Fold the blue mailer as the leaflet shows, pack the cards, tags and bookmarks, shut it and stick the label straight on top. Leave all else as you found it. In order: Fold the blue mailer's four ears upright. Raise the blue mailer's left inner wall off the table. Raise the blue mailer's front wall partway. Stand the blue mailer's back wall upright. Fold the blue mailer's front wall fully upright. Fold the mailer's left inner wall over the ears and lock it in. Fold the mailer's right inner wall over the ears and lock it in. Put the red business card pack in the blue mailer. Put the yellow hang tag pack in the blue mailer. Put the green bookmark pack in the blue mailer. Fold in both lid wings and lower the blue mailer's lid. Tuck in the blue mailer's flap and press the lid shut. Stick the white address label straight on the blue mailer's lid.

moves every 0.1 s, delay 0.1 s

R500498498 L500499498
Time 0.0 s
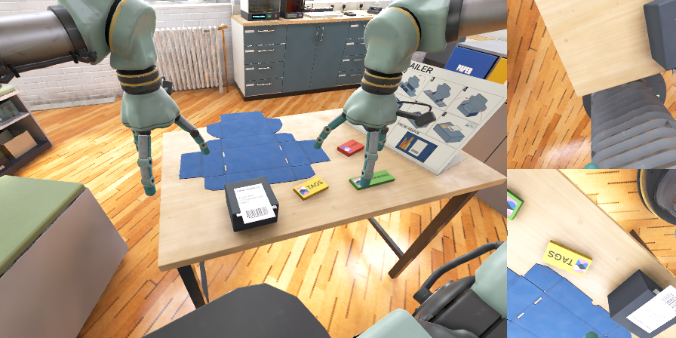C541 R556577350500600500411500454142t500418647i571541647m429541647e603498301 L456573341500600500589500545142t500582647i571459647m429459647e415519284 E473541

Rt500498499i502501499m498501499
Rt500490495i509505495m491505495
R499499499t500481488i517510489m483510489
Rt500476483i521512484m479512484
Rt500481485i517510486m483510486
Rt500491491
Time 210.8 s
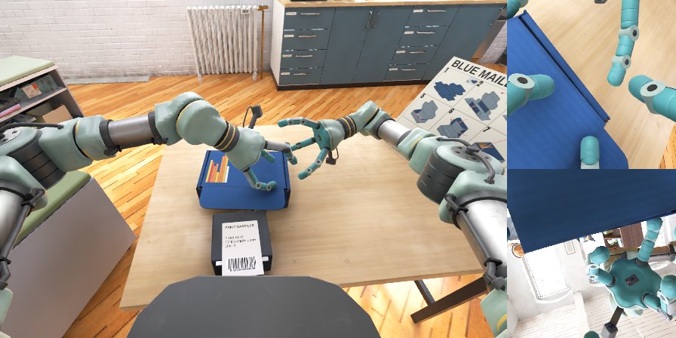C544 R525599368408522469508431428142t500420646i570540647m431540646e589571317 L516598350572568516570430485069t500543647i538478646m465478646e408563316 E500544

L500500498m495498501
Lm494498501
hold
Lm494497501
Lm494496501
R499498497
Lm494495501
hold
R499498497 Lm493495501
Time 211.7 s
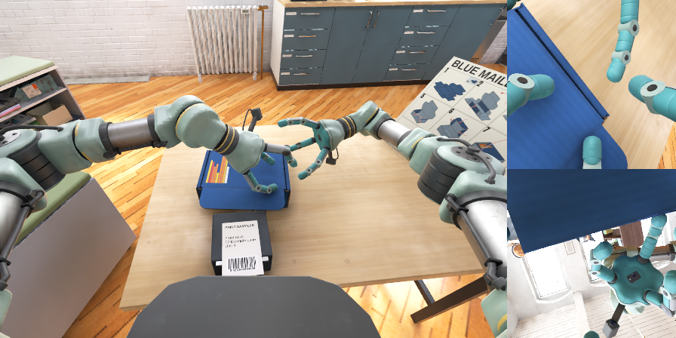C544 R525599367408522469508431428142t500420646i570540647m431540646e589571317 L516599349572568515570430485069t500543647i538478646m464480647e407563315 E500544

Lm493495501
Lm493494501
hold
R496500496500502500500t500502501i498499501m502499501
R488501495502508501500t500508502i490494503m511494503
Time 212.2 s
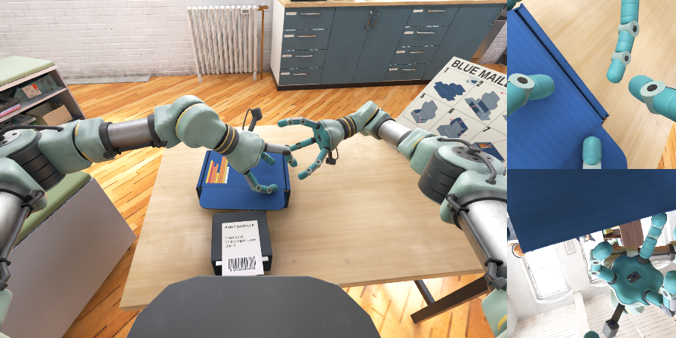C544 R525598367408522469508431428142t500420646i570540647m431540646e589571317 L516599349572568515569430485070t500543647i538478646m463479647e407563315 E500544

R483502492504511502500t500503500i497498500m503498500 Lm494494500
R486502491507511502500t500508502i491495503m510494503
R492502491508507502500t500498499i503502498m497502498
Rt500504501i495497501m506496501
Rt500498499i504502498m495503498
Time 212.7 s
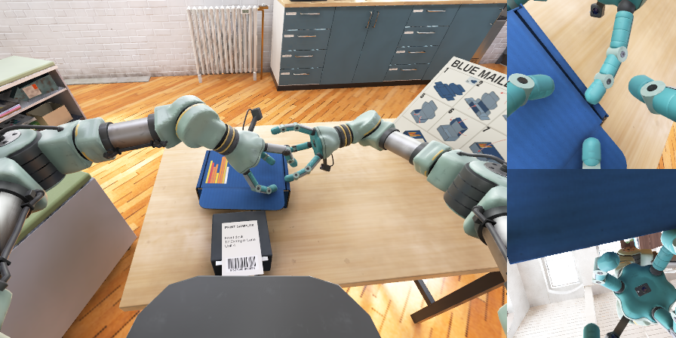C544 R520600365404521482501437422129t500425647i562537649m438536648e600575311 L516598349572568515569430485071t500543647i538478646m462478647e407563316 E500544

R498500498501500500500t500498499i506502498
Ri508502497
R499500498i508501497
Ri508501497 L500500499
R504500501i509500497 L504500501
R509500504i509500497 L509500505
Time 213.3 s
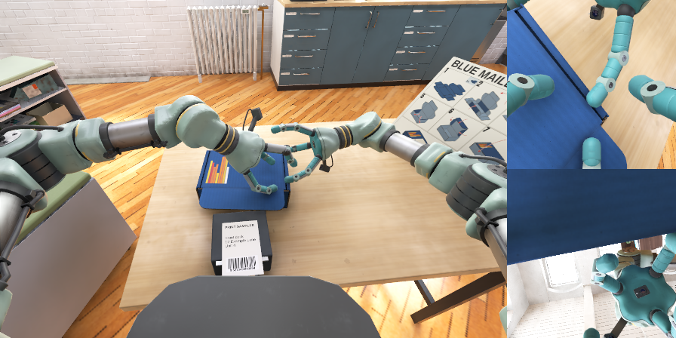C544 R519600365404521482501438422134t500424646i562539647m434538647e601576310 L516599349572568515569429486071t500543647i538478646m462478647e407563316 E500544

R517500510501498500500i509499497 L518500510500499500500
R524501515501497500500 L525501514500498500500m497496500
R524500516i505498499 L526501515500497500500m498496501
R520498512500498500500i497500502 L522501513m499496501
R512497506i495500502 L514500508501498500500m500496501
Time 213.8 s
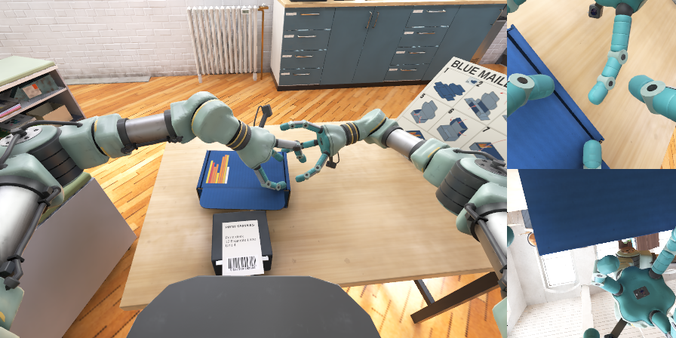C544 R526601370404521480502438421139t500423646i571538644m434538647e596575313 L523599353572568516570430487072t500543647i538478646m459478646e415563319 E500544

Lm501497501
hold
R499498498 Lm502497501
Lm502498500
Lm502498500
L496496498500501500500m502498500
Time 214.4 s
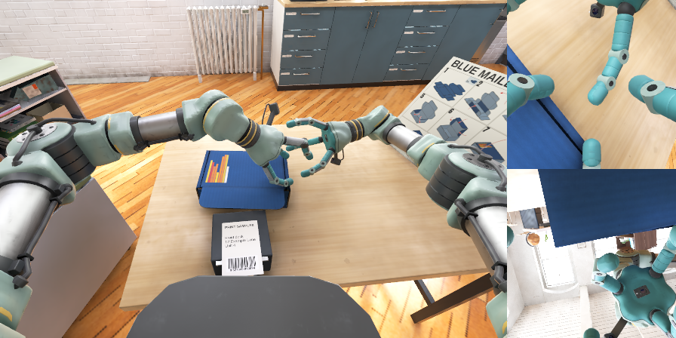C544 R530601372404521479503438422137t500423646i567538646m434538647e593574315 L526599355571568517570430488072t500543647i538478646m461478647e418563320 E500544

L487487495499505500500m502498500
L477477490498507500500m502498500
L469467486497506499500m501500500
L468460484496503500500
L472451486495501500500
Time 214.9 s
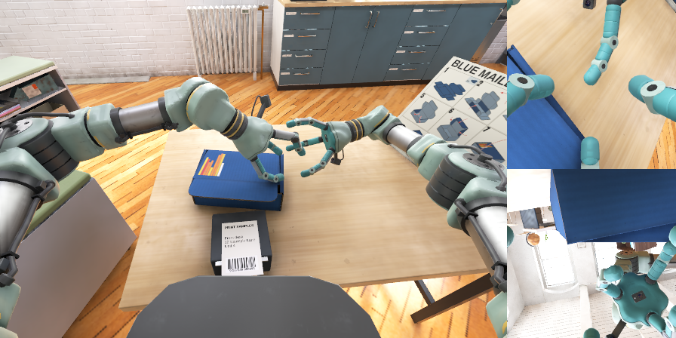C544 R530601372404521479503438422137t500423646i567538646m434538647e593573315 L517590351572568510569429486070t500543647i538478646m463477647e410558317 E500544

L479445491494501500500
L488444500495501500500m499501500
L494447510496501500500
L499455520497500500500
L500465522497500500500
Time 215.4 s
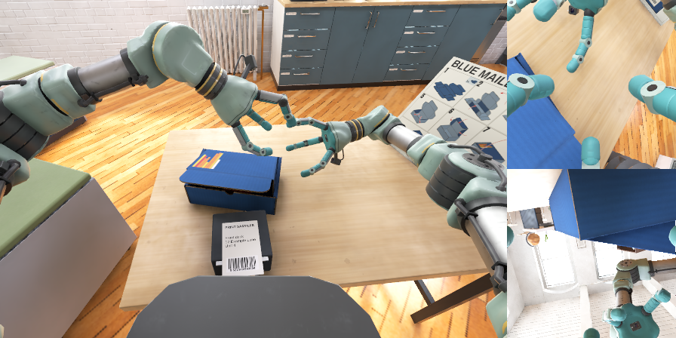C544 R530600372404521479503438422137t500423646i567538646m434538647e593574315 L512570352572569505569428490070t500543647i538478646m463478647e408547316 E500544

L501479515
L500490506
hold
hold
L499499499
Rt500502500i497498500m502499500 L499499499
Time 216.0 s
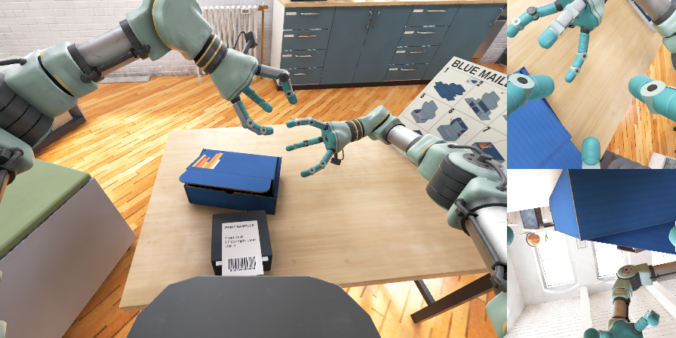C544 R530601372404521479503438422137t500423646i567538646m434538647e593574315 L512563357572569504569428492070t500543647i538478646m463478647e413542317 E500544

R498497491501503501500t500506502i492495503m507496502 L494497498500501500500
R497494483502506503500t500501500i498499500m501499500 L487493496500503500500
R497491476503510504500t500506501i491495502m508495502 L481490495500505500500
R496488473504511505500t500517502i477487502m522487502 L479488493501506500500
R495487469504514506500t500501500i498499500m501499500e547509461 L474486493500508500500
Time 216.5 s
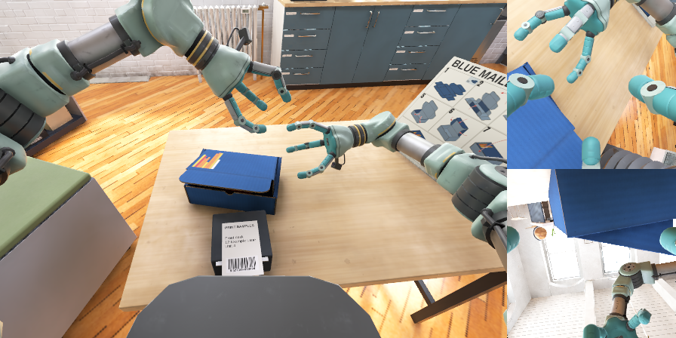C544 R529599367403519487499440420121t500430648i558533648m441534648e603575309 L508561356572569501569428489070t500543647i538478646m463478647e411541316 E500544

R494485463505516507500t500494499i509505498m492505498 L469484492500509500500
R492483458505519509500m487508497 L474486494500507500500
R491482455506520509500t500496499 L484491495500504500500
R484485464505517508500t500499499i503502499
R476489477503511505500
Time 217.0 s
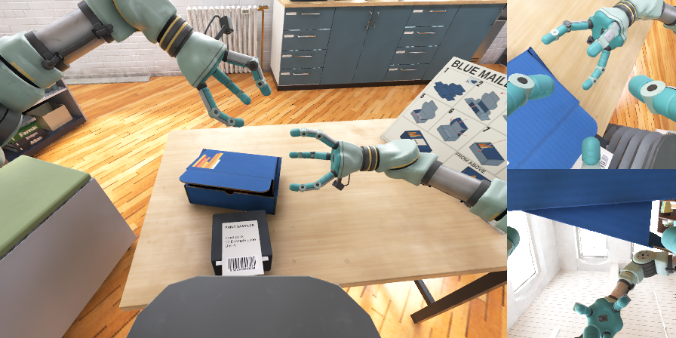C544 R526593352401508513485445418128t500428647i562535647m438536647e623580289 L498556353572569495568428482070t500543647i538478646m463478647e405539314 E500544

R464494492501506503500
R456497502499502502500
R463498507494501502500
R479497509488500502500
R494493511482500503500
